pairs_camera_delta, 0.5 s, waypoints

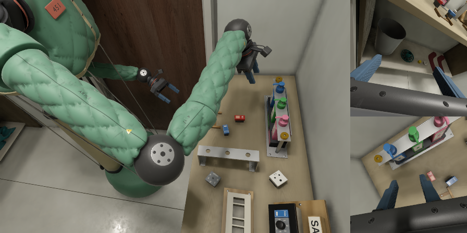R 312 -163 859, 51 56 66, -42 83 -37, 46. L -14 -119 1258, 81 58 -4, -43 55 -71, 110. Base. Camera 1693, -17 -57 -80

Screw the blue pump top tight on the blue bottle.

R: position x=-6 y=-2 z=+0 rotation rx=-0.7 ry=+0.1 rz=-1.1 | L: position x=+0 y=+0 z=+0 | base forward=+0 left=+0 turn_left=+0.0
